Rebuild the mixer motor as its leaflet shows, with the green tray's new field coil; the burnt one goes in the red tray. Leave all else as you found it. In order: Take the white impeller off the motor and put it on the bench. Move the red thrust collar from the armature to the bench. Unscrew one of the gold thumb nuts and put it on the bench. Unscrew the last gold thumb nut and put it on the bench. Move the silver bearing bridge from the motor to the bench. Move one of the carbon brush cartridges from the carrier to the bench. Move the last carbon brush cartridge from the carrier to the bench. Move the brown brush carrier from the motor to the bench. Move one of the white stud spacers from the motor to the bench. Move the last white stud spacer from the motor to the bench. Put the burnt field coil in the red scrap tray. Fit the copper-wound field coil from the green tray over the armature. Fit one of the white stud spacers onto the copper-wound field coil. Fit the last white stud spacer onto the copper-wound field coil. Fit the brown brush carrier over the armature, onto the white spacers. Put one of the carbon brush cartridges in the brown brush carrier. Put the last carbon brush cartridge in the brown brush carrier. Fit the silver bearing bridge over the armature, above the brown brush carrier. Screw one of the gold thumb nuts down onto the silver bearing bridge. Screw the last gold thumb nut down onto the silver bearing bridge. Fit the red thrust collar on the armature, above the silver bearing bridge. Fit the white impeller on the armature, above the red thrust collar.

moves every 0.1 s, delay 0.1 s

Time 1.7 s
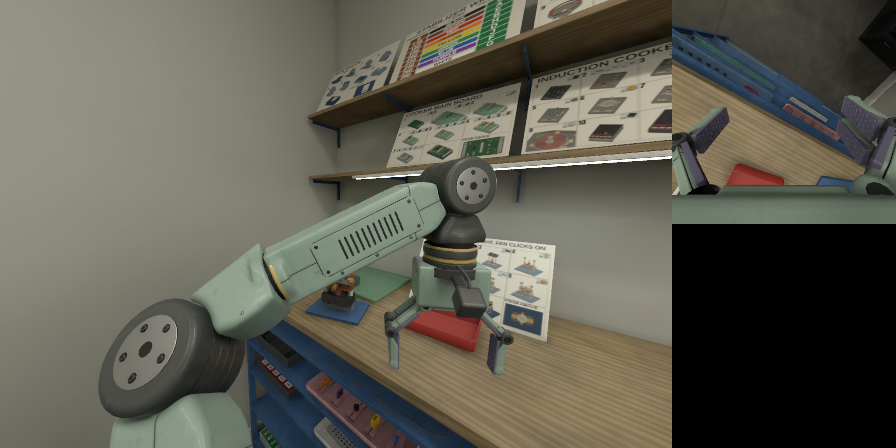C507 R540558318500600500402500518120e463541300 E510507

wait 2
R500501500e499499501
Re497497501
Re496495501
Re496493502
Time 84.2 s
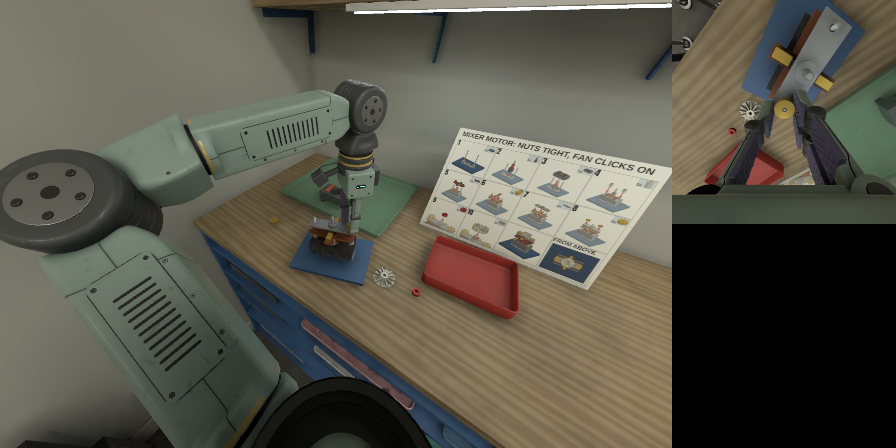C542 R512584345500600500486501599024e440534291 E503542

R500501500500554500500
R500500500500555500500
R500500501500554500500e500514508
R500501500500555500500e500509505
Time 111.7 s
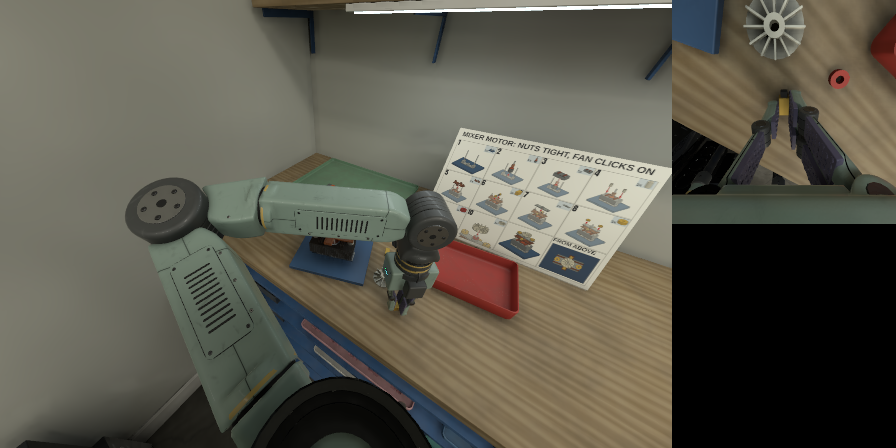C542 R537614310500600500600500506012e446551308 E503542

hold
hold
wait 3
R500497500
R500493500
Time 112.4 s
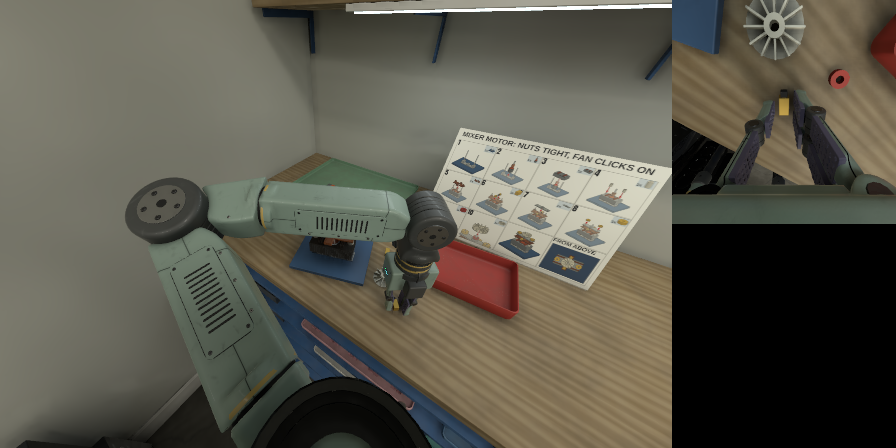C542 R537614310500600500600500506022e447551308 E503542

R500492500
R500494500
R500496500
hold
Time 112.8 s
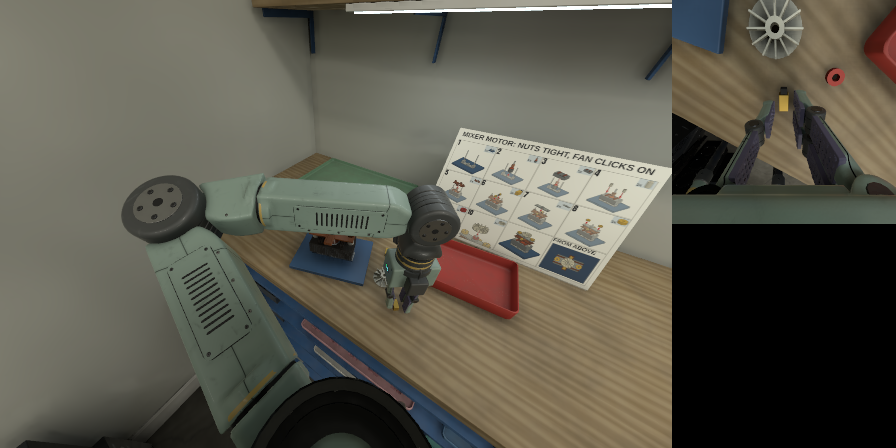C542 R537611310500600500600500506022e447550308 E503542

hold
hold
R498490502500496500540
R496479505500492500540
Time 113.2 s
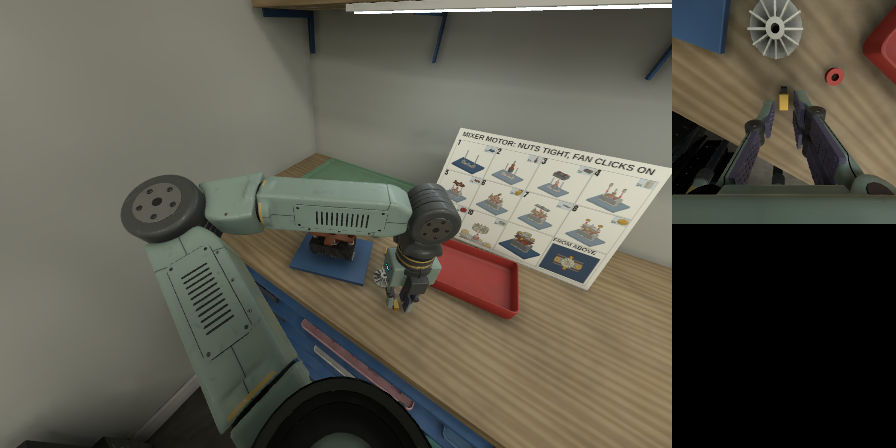C542 R537611310500600500600500506022e447550308 E503542

R489468512500485500540
R481462520500478500540
R474463528500475500540
R470467532500474500540
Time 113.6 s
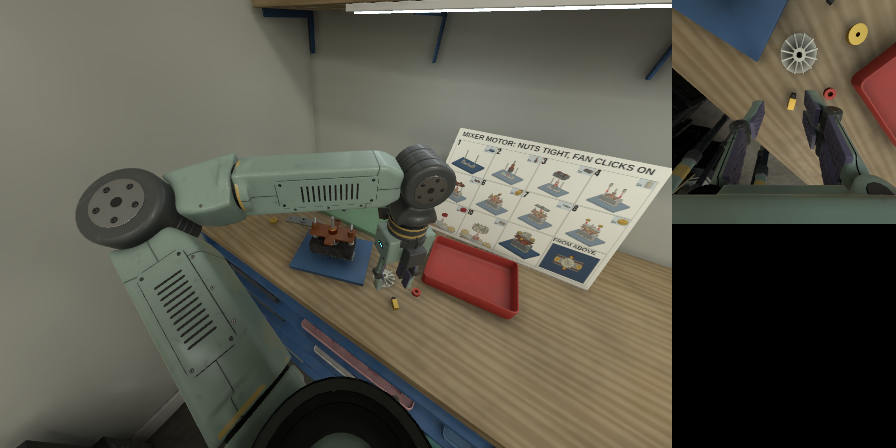C542 R531596317500600501595500531051e443543301 E503542

R467471535499472500540e488490479
R466474537500472500538e491491482
R465479538500471501500e495489484
R465482538500470501500e498488486
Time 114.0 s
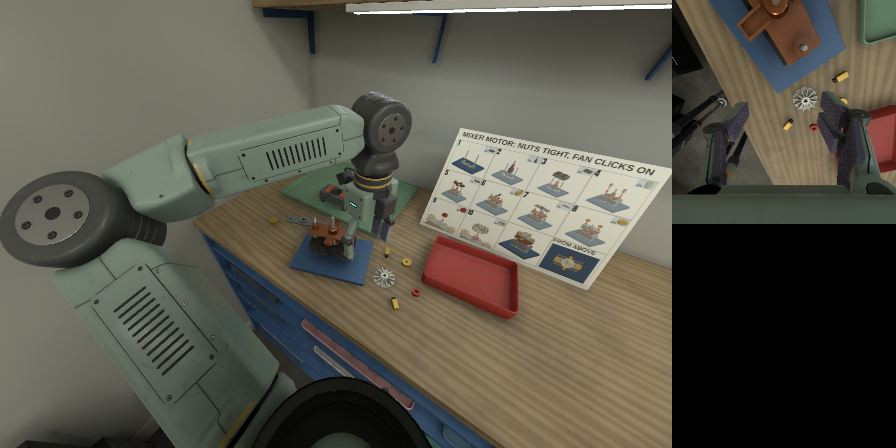C542 R517584332501600500574500567087e438539292 E503542

R468487534500473501500e498495493
R473492529501476501500e497507502
R479499522501479501500e497509503
R487504515501483501500
